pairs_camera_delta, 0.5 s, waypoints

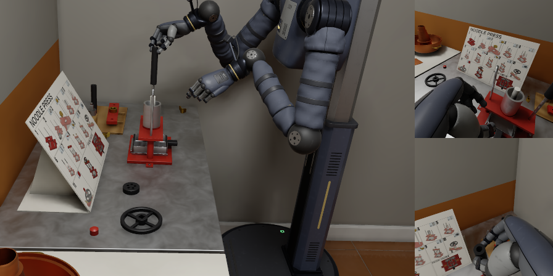R -173 -300 1520, -46 86 -22, -82 -31 49, 7, tips 15 31 124, 15 62 125, 7 45 63, -10 43 56, -22 42 51. L -42 -144 1472, -59 45 67, 63 -27 73, 18, tips 15 -24 124, 15 -70 125, 6 -43 74, -10 -40 66, -22 -39 59. Base. Camera 738, 9 -90 -42

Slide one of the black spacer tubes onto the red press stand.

R: position x=-9 y=+79 z=+37 rotation rx=-0.1 ry=+0.0 rz=+0.1 grip=-7 thumb thumb_x=+2 thumb_y=+20 thumb_z=-7 index index_x=+3 index_y=-18 index_z=-7 middle middle_x=+0 middle_y=+0 middle_z=+0 ring ring_x=+0 ring_y=+0 ring_z=+0 little little_x=+1 little_y=+0 little_z=+0 | L: position x=+0 y=+0 z=+1 grip=+1 thumb thumb_x=+0 thumb_y=+0 thumb_z=+0 index index_x=+0 index_y=+0 index_z=+0 middle middle_x=+0 middle_y=+0 middle_z=+0 ring ring_x=+0 ring_y=+1 ring_z=+0 little little_x=+0 little_y=+0 little_z=-1 | base forward=+0 left=+0 turn_left=+0.0
